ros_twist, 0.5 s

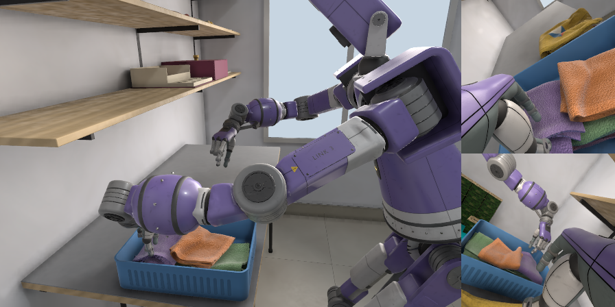R 502 -129 211, 9 40 -91, 20 89 41, 27, tips 15 18 124, 15 77 126, 7 43 75, -10 40 66. L 608 213 102, 1 -5 -100, -21 98 -5, 16, tips 15 -25 124, 15 -69 125, 6 -44 74, -10 -40 66. Base. Camera 252 808 569, 22 -92 -32, -98 -22 -3

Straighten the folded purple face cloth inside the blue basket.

right_twist: {linear: {x: 0.000, y: 0.000, z: 0.000}, angular: {x: 0.00, y: 0.00, z: 0.00}}
right_gripper: {position: 0.027}
right_thumb: {thumb_x: 0.000, thumb_y: 0.000, thumb_z: 0.000}
right_index: {index_x: 0.000, index_y: 0.000, index_z: 0.000}
right_middle: {middle_x: 0.000, middle_y: 0.000, middle_z: 0.000}
right_ring: {ring_x: 0.000, ring_y: 0.000, ring_z: 0.000}
left_twist: {linear: {x: -0.022, y: 0.013, z: 0.063}, angular: {x: 0.00, y: 0.00, z: 0.16}}
left_gripper: {position: 0.021}
left_thumb: {thumb_x: 0.000, thumb_y: 0.006, thumb_z: 0.000}
left_index: {index_x: 0.001, index_y: -0.006, index_z: 0.000}
left_middle: {middle_x: 0.000, middle_y: 0.000, middle_z: 0.000}
left_ring: {ring_x: 0.000, ring_y: 0.000, ring_z: 0.000}
cmd_vel: {linear: {x: 0.000, y: 0.000}, angular: {z: 0.000}}
